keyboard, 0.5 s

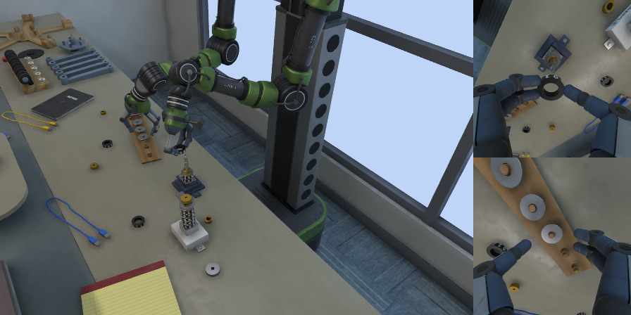R -339 801 1140, 0 100 0, 100 0 -7, 63, tips 0 -41 140, 12 40 141, -12 39 141. L -165 706 900, 0 100 0, -34 0 -94, 30, tips 0 24 129, 12 -23 130, -12 -24 131. Base. Camera 848, 1 63 78, 100 -1 0

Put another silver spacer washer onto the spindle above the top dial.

R> a2 f13 w1 x10 thumb 0 5 -7 index 0 -5 -7 middle 0 -5 -7 L> d10 f1 s3 i1 x14
